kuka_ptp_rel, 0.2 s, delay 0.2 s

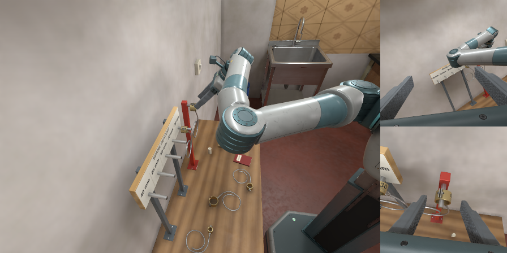R joints 96 9 76 131 118 97 -89, 359 -696 506, 44 -49 -75, -74 -67 0, 70. L joints 67 44 -11 144 -86 62 17, 405 85 755, 33 -94 -7, -93 -30 -22, 128. Torso joints 870. Camera 752 -115 973, -37 -65 -66, -82 56 -10

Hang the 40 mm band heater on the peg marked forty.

R: PTP_REL {A1 -1.11, A2 0.22, A3 1.56, A4 -1.21, A5 1.80, A6 -0.99, A7 0.78}
L: PTP_REL {A1 -0.01, A2 0.05, A3 0.08, A4 0.06, A5 0.05, A6 -0.01, A7 0.04}
